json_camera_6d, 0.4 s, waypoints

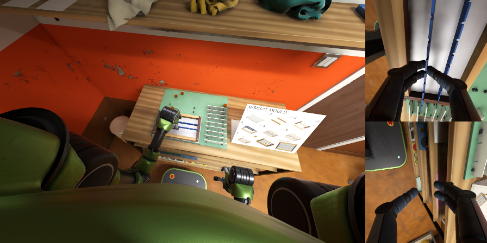R 246 316 719, 7 10 99, 16 -98 8, 31, tips 0 -25 145, 12 24 147, -12 24 147. L -41 31 847, 7 55 83, 18 -83 53, 0, tips 0 7 144, 12 -7 146, -12 -7 146. Base. Camera 1662, 0 -46 -89
{"right": {"position": [0.246, 0.316, 0.719], "rotation": [-0.984, -0.155, 0.083, 0.162, -0.983, 0.085], "gripper": 0.031, "thumb": [0.000, -0.025, 0.145], "index": [0.012, 0.024, 0.147], "middle": [-0.012, 0.024, 0.147]}, "left": {"position": [-0.041, 0.031, 0.847], "rotation": [-0.982, -0.108, 0.156, 0.176, -0.828, 0.532], "gripper": 0.000, "thumb": [0.000, 0.007, 0.144], "index": [0.012, -0.007, 0.146], "middle": [-0.012, -0.007, 0.146]}, "base": [0.000, 0.000, 0.000]}

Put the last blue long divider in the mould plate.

{"right": {"position": [0.246, 0.316, 0.719], "rotation": [-0.984, -0.155, 0.083, 0.162, -0.983, 0.086], "gripper": 0.031, "thumb": [0.000, -0.025, 0.145], "index": [0.012, 0.024, 0.147], "middle": [-0.012, 0.024, 0.147]}, "left": {"position": [-0.042, 0.034, 0.851], "rotation": [-0.982, -0.109, 0.155, 0.176, -0.827, 0.535], "gripper": 0.000, "thumb": [0.000, -0.010, 0.134], "index": [0.012, 0.008, 0.138], "middle": [-0.012, 0.008, 0.139]}, "base": [0.000, 0.000, 0.000]}
